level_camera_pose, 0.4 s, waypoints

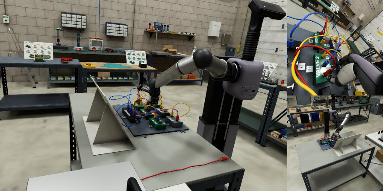R 78 414 1153, -16 98 7, 38 0 92, 12, tips 13 22 104, 13 57 106, 5 36 58, -8 34 52. Base. Camera 503, 2 29 96, 100 -8 0
R520603538484598507538500592012t500500500i500500500m500500500r500500500 B500500500

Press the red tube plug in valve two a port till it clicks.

R519603538484598507539500592013t500500501m500500504r500500503
